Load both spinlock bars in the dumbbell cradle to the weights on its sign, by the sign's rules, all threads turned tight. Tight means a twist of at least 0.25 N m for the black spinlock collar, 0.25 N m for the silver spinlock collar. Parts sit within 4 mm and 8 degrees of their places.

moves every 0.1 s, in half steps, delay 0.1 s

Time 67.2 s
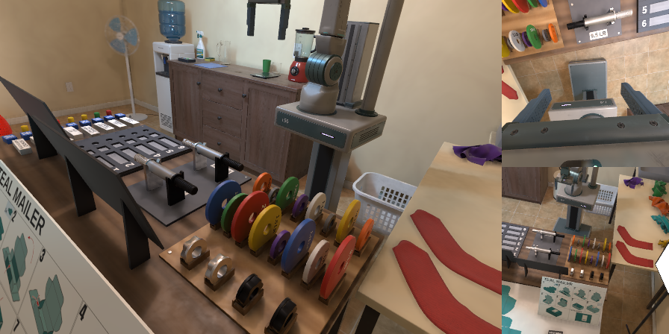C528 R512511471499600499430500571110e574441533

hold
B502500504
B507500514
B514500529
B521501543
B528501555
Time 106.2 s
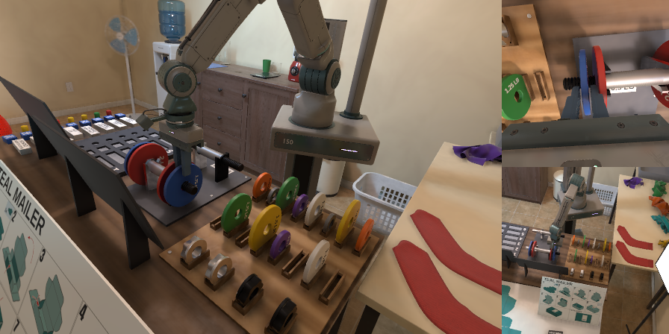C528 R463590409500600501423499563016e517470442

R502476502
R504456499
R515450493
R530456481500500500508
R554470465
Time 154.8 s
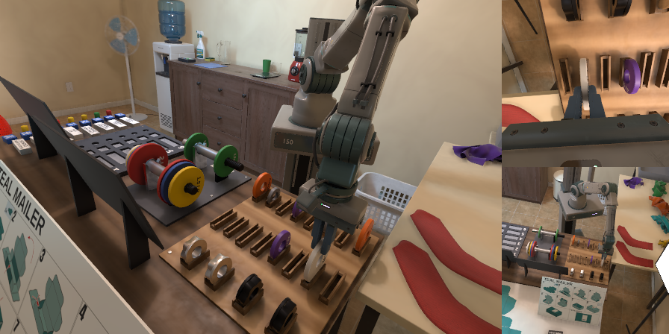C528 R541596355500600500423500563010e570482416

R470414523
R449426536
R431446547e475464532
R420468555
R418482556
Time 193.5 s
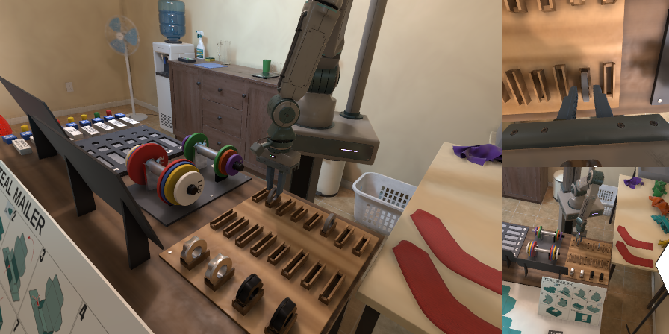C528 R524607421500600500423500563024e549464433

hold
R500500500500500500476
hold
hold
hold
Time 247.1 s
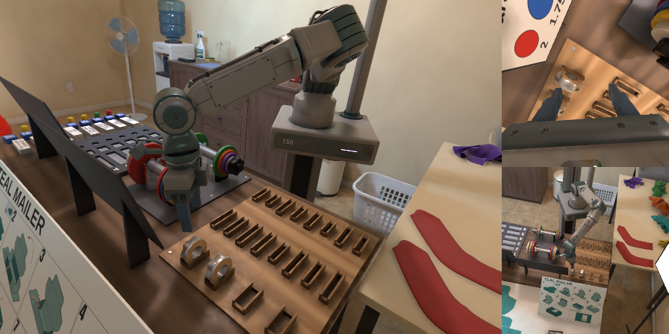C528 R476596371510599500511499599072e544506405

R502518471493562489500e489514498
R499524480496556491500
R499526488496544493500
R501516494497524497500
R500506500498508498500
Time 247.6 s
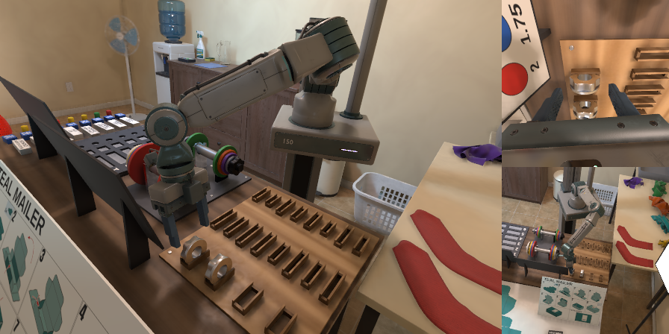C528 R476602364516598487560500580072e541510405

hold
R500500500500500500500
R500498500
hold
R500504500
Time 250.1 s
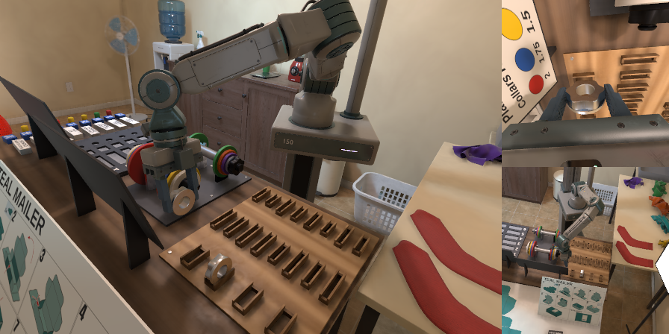C528 R470588373513598485563504577057e541500408

R442462585499500504500
R440470586499500504500e464482521
R440476588499500504500
R438480588498500502500
R438478588497500503500
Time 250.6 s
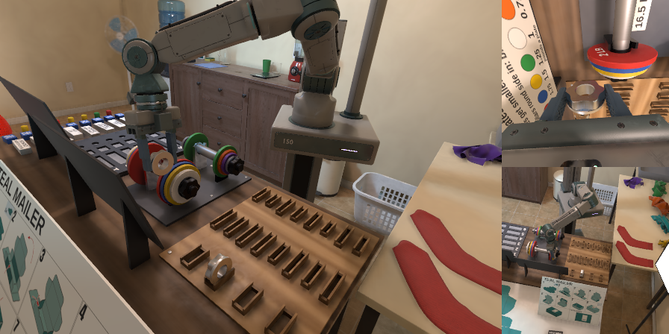C528 R452578398510598483563508577057e531493415

R438478588497500505500e451492530
R440480588499502504500
R440482588499500504500
R437484590499500504500
R439490590499500504500
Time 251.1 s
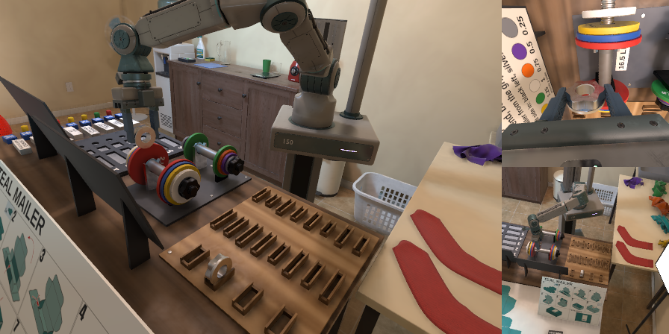C528 R435573422506598481563511577057e516490423

R440504586497500505500e439516537
R441522583
R448548576499500504500
R457570563497502505500
R471588542497502505500
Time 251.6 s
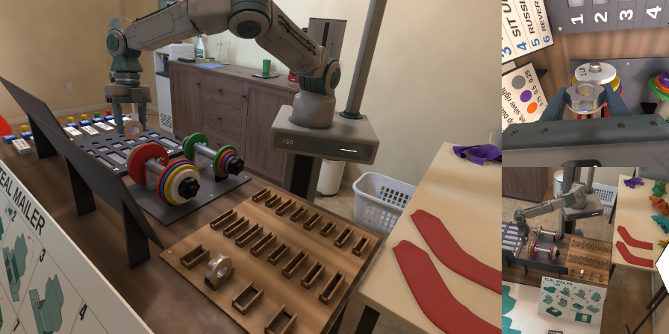C528 R419580444503598479563515577057e499495434

R481596525499500504500e464554506
R491584512499500504500e477550497
R497562505
R500532502
hold
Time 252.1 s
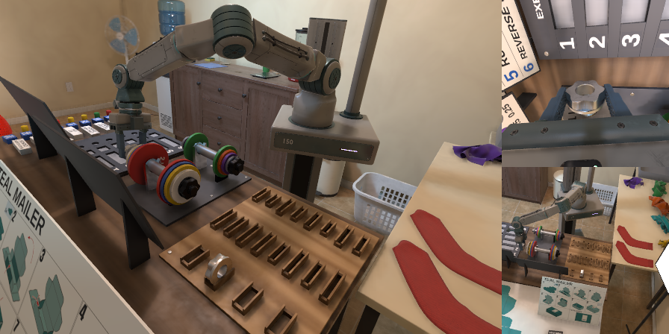C528 R415601449500597477562518576057e490507436

hold
hold
hold
R509498494
R516498488
R514498489
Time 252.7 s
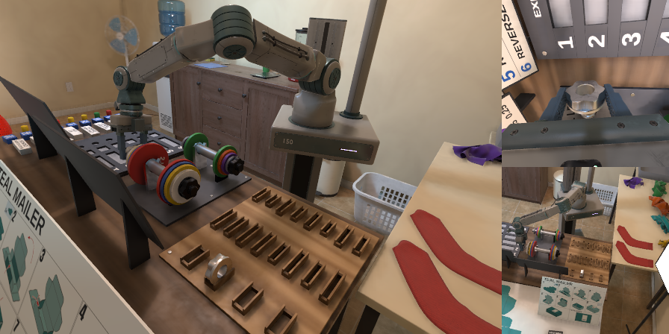C528 R416601449500597477563518576057e491507436

R509498494
R507500496502500498500
R507498494503500497500
R505498495507500494500
R505498497512498489500
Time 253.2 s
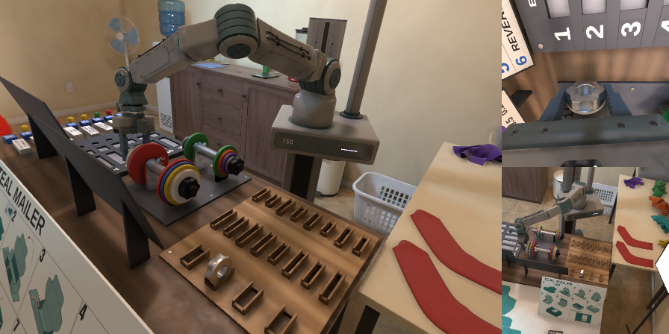C528 R418601447501598479563515576057e493507434

R506498499519500483500
R508498498522500481500
R506498501524500478500
R506498501524500478500
R501498504515498486500
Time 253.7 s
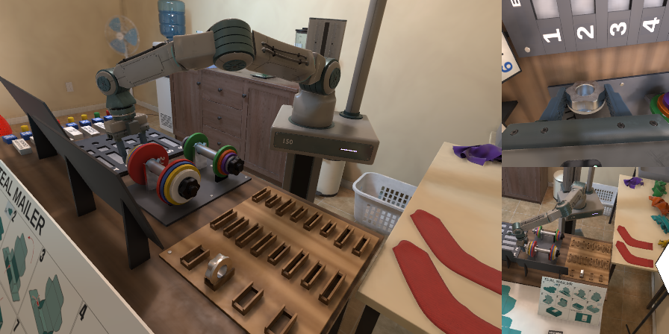C528 R419601447517598498563490577057e491514433

R497498505507498494500
R495498507502500498500
R495498505
hold
R495498505
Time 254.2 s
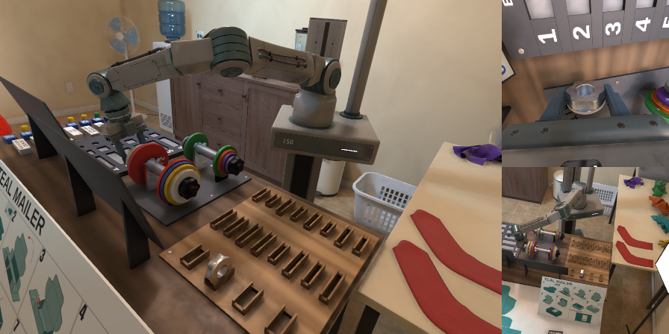C528 R419601447522597503563483576057e489518434

R495500505500498500510
R491498506500498500504
R491498506500500500492
R499500504498500502500
R507506505
R512540509498500502500e504518489
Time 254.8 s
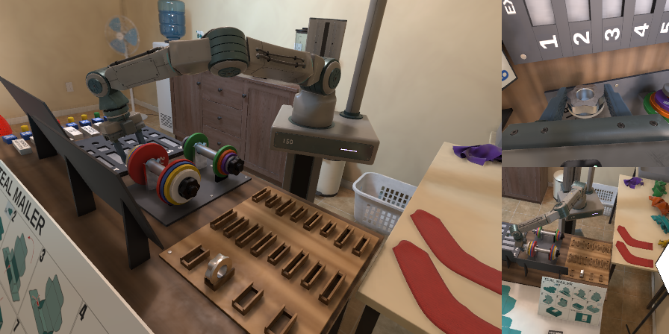C528 R417601449521598503563484576058e488518435

R515574511498500500500e500536492
R506562501498498500500e496530499
R493518489498498500500e497514503
R485450479497500503500e502480502
R487406478497500503500e511448502
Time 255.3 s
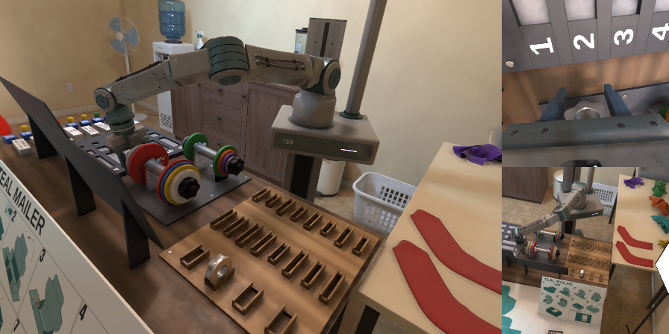C528 R418612449520598501563486577058e487523434

R498424492497500503500e512452499
R510478508497500503500e513476493
R515548513498500502500e504512491
R516592515498500500500e493542495
R507576505498500500500
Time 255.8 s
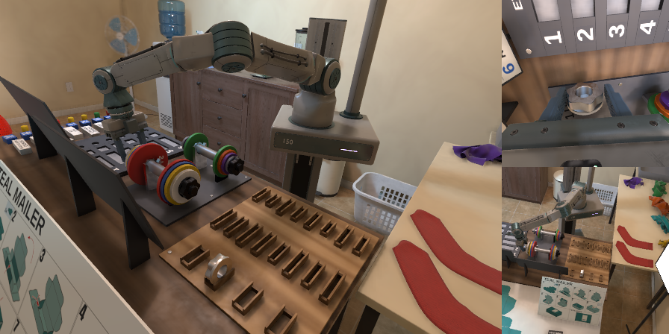C528 R418603448516599497563492577059e490516433

R494522491
R488450482497498503500
R490406484
R501424496497500503500
R510478508497500503500
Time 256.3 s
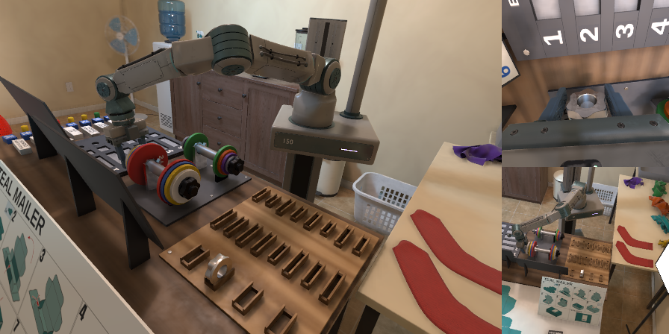C528 R418602447515599495563494577059e490515433

R513550513e502520491
R512592509498500500500e488550494
R504576499498500500500
R493522489498500500500
R491450486497500503500
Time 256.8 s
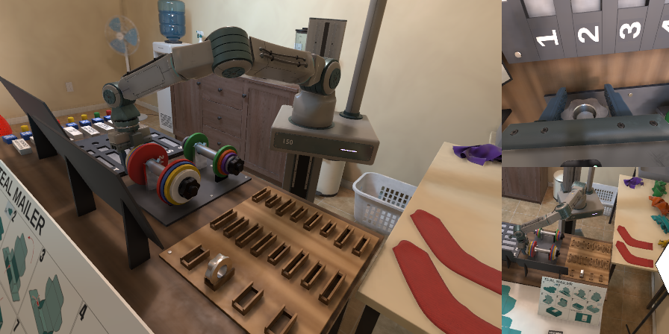C528 R419612447513599492564498577057e490519432

R493406487
R502424498497498503500e519456496
R510478508497498503500e511480495
R510550510498500502500e495516497
R508594506498500502500e487546497
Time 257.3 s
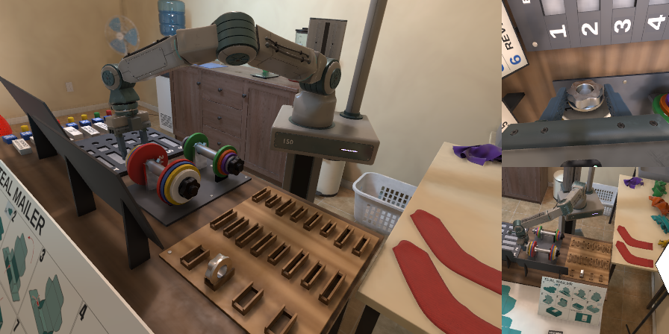C528 R419599446510599490563502578058e493510432

R499576496498500500500
R493522489498500500500
R493448487497500503500
R498404490
R504424501497498503500e520452497
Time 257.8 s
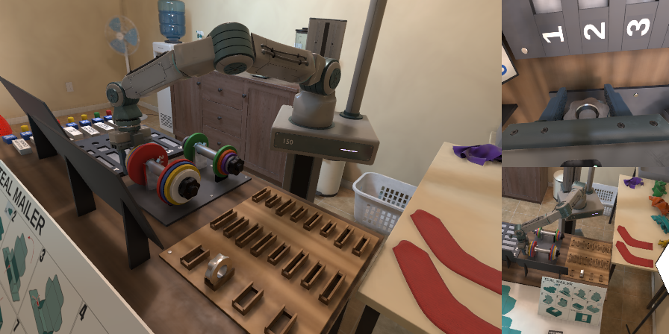C528 R419608445509599487564504577059e491514433

R510480510497498503500
R508552508497500503500
R504594501
R496574493498500500500
R491520488
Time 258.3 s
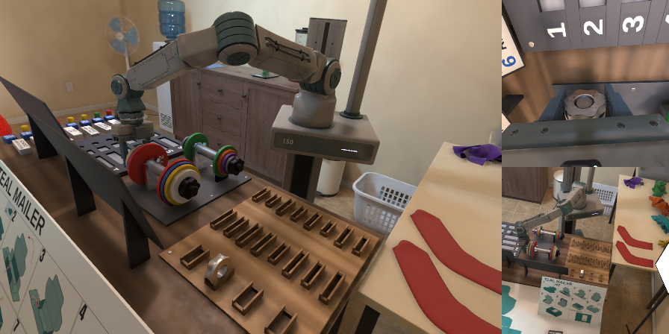C528 R419609445506599484563509577059e492512432

R495448489498500502500e512474497
R500404492497500503500e524446497
R499422494
R496468493
hold
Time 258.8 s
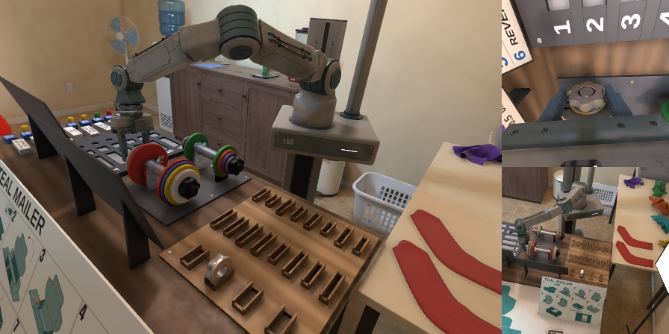C528 R420599445505598482563511577059e494507433

hold
R504498499497500503500
R512510508495500505500
R509556504
R500594498497500503500e479552499
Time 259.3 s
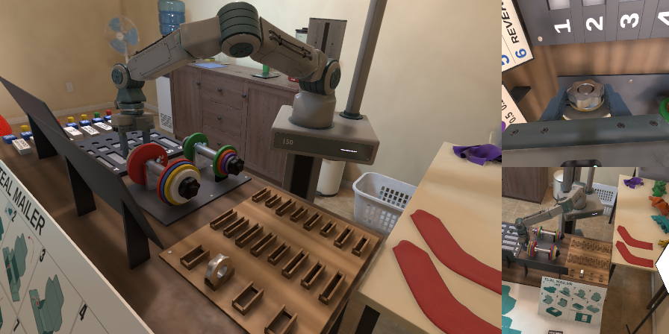C528 R420599445504598481563512577058e495505432

R493576489
R491518488498500500500
R494446493497500503500
R502404500
R510424506497500503500
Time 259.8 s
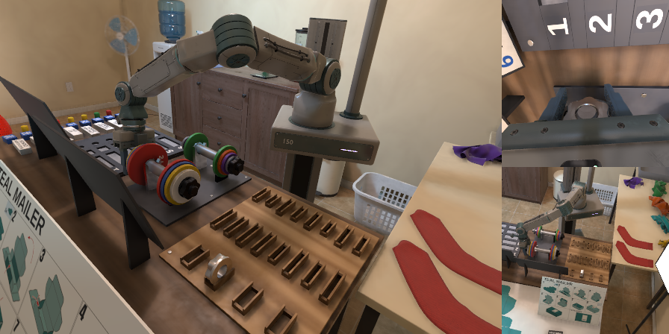C528 R419608443502598478563516576059e492510433

R510480510497500503500e512480497
R505552503497498503500e492528494
R498594492
R493574485500500500500
R491518486498500500500
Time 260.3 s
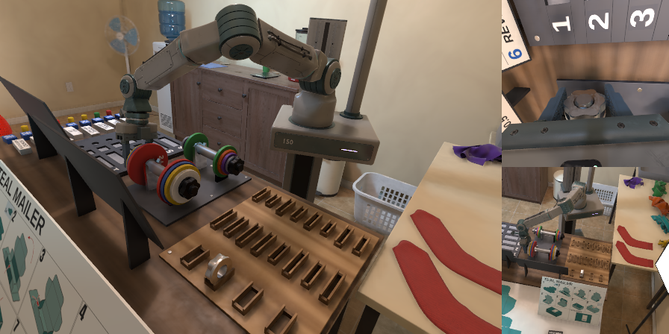C528 R420609443499597475562520576059e493509432

R496454493497500503500
R504418501497500503500
R510436510497500505500e522454499
R510482510
R502544502498500500500
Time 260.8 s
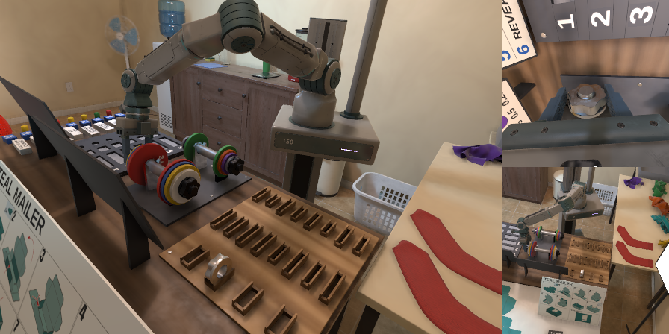C528 R421601444497596473562523575057e495503433

R494580491496500501500
R489562486498500502500
R489514486498500502500
R499454494e514476497
R509420504e524450499
